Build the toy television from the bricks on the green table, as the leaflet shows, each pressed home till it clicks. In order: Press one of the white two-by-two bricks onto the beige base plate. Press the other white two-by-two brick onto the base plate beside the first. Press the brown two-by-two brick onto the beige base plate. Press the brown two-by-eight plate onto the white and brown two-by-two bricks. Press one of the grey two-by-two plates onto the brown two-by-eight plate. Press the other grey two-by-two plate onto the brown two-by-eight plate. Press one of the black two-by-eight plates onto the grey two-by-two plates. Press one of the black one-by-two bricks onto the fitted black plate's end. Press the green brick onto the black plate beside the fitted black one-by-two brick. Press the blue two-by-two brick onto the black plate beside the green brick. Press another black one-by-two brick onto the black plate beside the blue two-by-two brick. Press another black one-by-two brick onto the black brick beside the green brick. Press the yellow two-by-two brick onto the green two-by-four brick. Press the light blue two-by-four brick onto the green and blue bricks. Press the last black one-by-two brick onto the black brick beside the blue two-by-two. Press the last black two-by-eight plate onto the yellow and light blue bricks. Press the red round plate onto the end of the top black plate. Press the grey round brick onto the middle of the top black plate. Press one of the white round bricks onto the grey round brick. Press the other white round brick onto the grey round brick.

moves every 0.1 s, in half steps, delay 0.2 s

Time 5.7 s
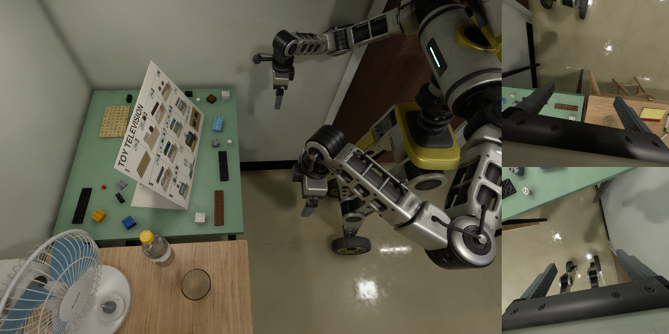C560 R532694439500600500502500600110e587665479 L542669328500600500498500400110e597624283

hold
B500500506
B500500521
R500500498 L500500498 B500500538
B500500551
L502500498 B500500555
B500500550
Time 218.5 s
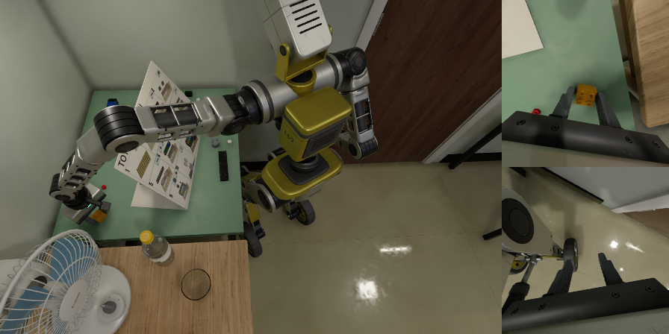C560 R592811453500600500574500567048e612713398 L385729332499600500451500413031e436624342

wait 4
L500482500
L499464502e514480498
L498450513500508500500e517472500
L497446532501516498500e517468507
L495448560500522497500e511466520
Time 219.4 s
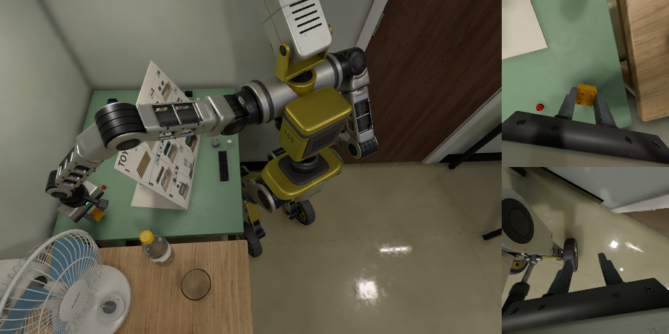C560 R592811453500600500574500567048e612713398 L385724333499600500451500413031e438622342

L492456582498526499500e503470527
L489464597500528500500
L490470602500528500500
L491474604500530500500
L488474604502530501500
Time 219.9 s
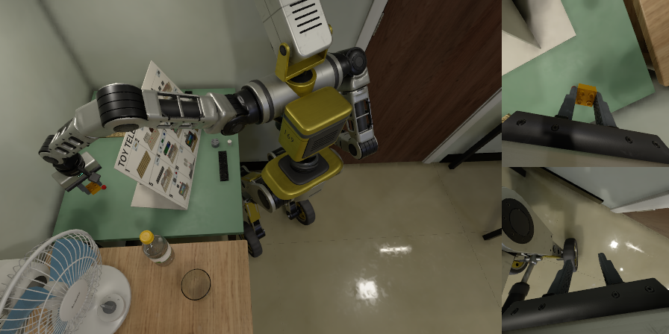C560 R592811453500600500574500567048e612713398 L382712353500600500432500427031e440614347

L488474604503530500500
L488474604501530498500
L488476604500528500500
L488476604502528501500
L488476604502530501500
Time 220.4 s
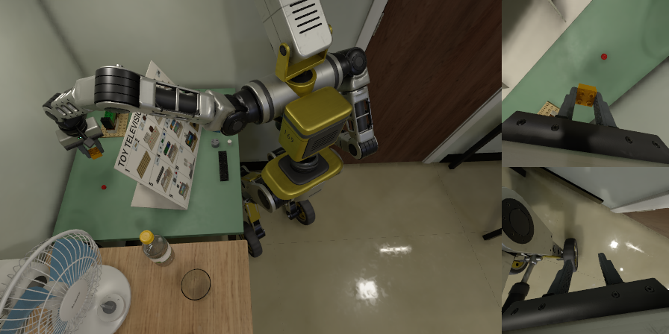C560 R592811453500600500574500567048e612713398 L379705382500600499414500449031e436611357

L488476604500530500500
L489478607500530500500
L490480605502528501500
L489492597502526501500
L489506585501524498500
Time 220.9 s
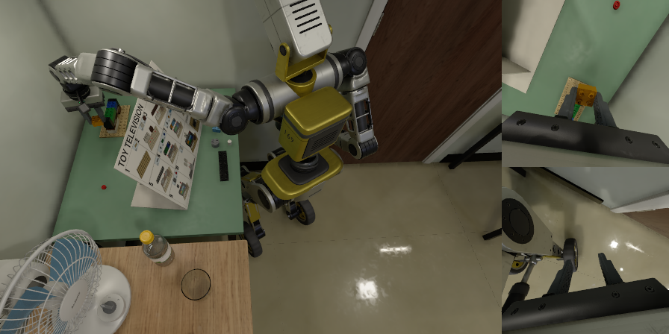C560 R592811453500600500574500567048e612713398 L376698411500600499403500475031e431613372

L494526554501518498500
L497538525502512501500
L498536506
L499526502
L500514500
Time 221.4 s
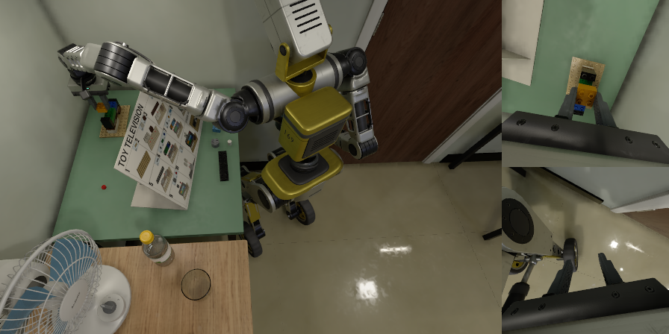C560 R592811453500600500574500567048e612713398 L374704426500600500400500492031e427619386

hold
hold
hold
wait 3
L500510500
L500522500
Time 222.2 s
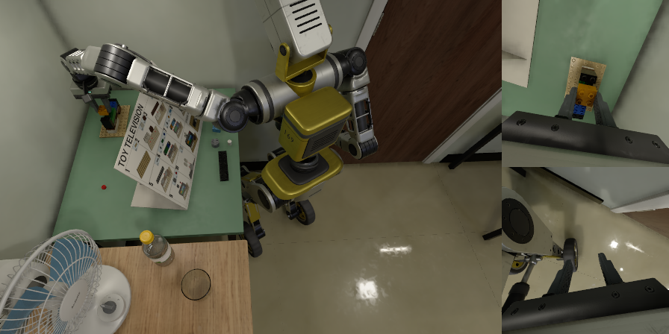C560 R592811453500600500574500567048e612713398 L374706426500600500400500491031e426620386

L501524498
L501520498
L501514498
L500510500
L498508499
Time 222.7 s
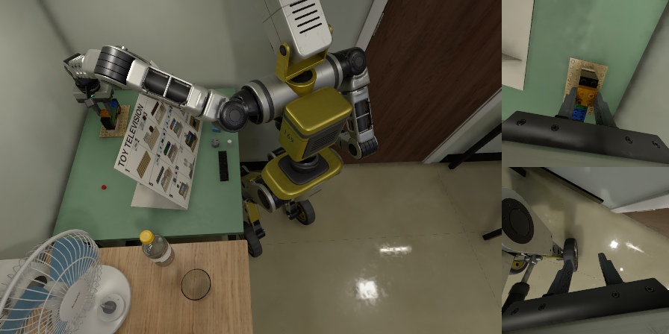C560 R592811453500600500574500567048e612713398 L374711426500600500400500491031e425622387

L498508499
L500512500
L500516500
L500522500
L500522500500500497500
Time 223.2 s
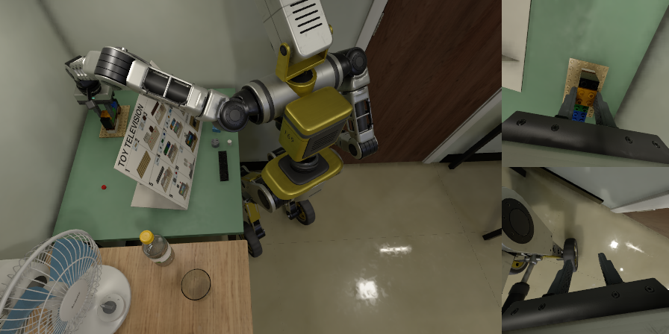C560 R592811453500600500574500567048e612713398 L374713426499600500400499492031e424623387

L500522500
L501520498
L501512498
L501504498500500500500
L500502500
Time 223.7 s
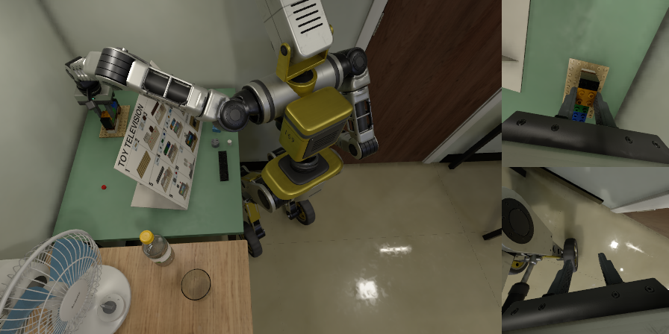C560 R592811453500600500574500567048e612713398 L374713426500600500400500492031e424624388

hold
hold
L500502500500500500518
hold
hold
hold
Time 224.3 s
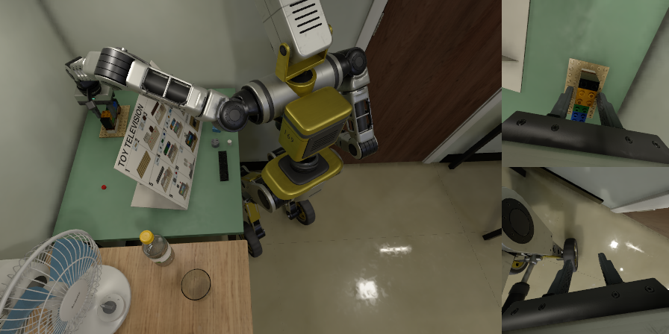C560 R592811453500600500574500567048e612713398 L374714426500600500400500492049e424624387

L500490500e500498493
L500476500e504492491
L500458500e509482491
L500442500e511476491
L500432500e512474489
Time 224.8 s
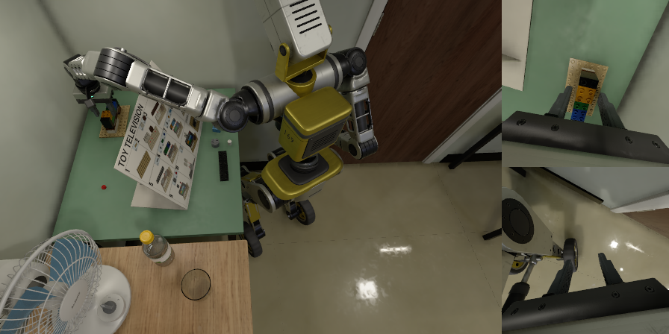C560 R592811453500600500574500567048e612713398 L374709426500600500400500492049e425622386

L500434500
L500442500
L500456500
L500472500
hold
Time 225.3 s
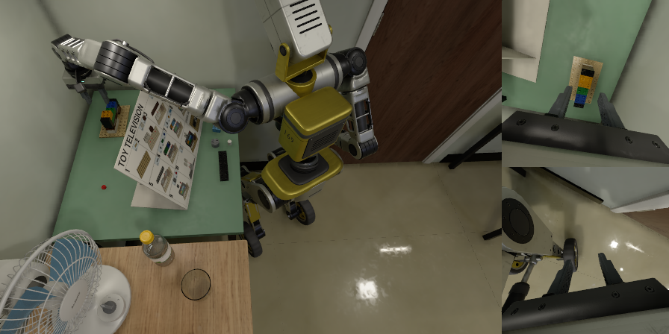C560 R592811453500600500574500567048e612713398 L374693426500600500400500492049e428616384

hold
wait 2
L500498500
R500492500e500492500 L500492500e499492502
R500478500e500478500 L500478500e499478502
R500462500e500464500 L500462500e500464500
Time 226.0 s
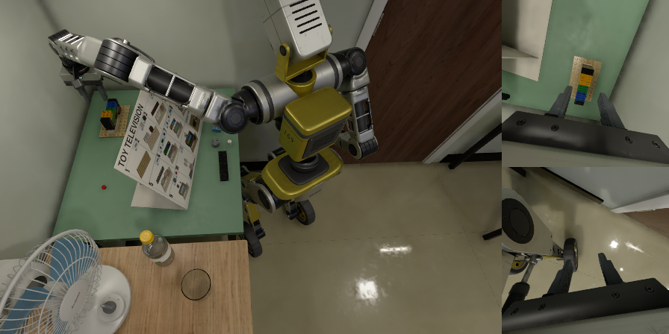C560 R592811453500600500574500567048e612713398 L374691426500600500400500492049e429615383

R500452500e502456497 L500452500e502456501
R500450500e502454497 L500450500e502456501
R501454498e501456498 L500454500e500458500
R501460498e500458500 L500460500e500460500
R500462500e500460500 L500462500e500460500
